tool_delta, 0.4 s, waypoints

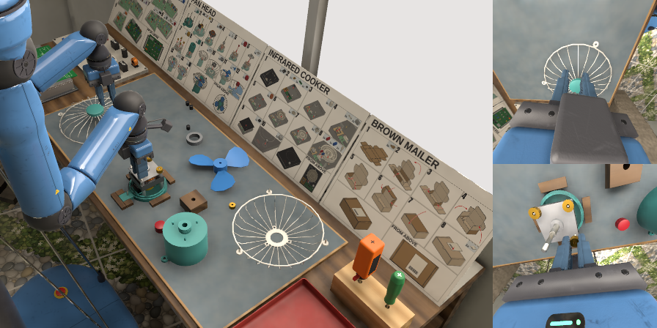R -256 1010 1003, 1 100 0, 61 0 -79, 16. L -395 982 1284, 0 100 0, -86 0 -51, 24. Base. Camera 1131, 2 70 72, 100 -3 0

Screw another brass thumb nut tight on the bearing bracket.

R499502507500500500484 L500500500 B500500500
